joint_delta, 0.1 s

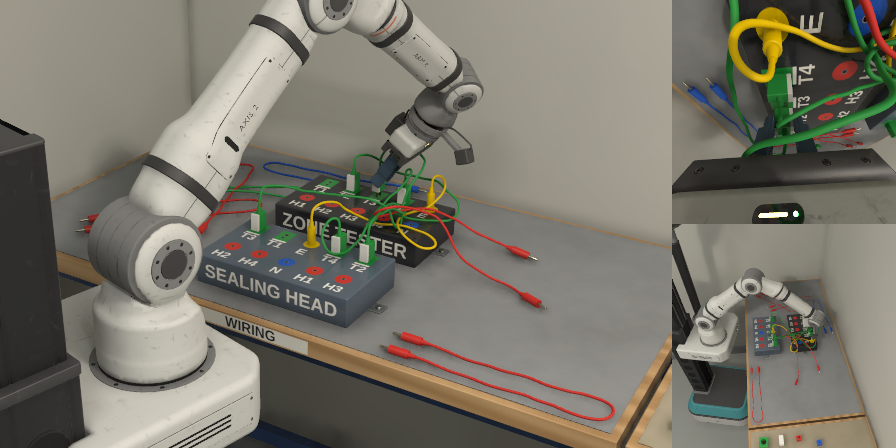R joints 1 40 88 36 67 -123, 632 110 89, -14 54 -83, -97 -24 0, 24. Torso joints 481. Base. Camera -632 -1001 805, 65 63 -43, 70 -71 2

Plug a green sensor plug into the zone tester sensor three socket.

R500504500501497498477 B500500500
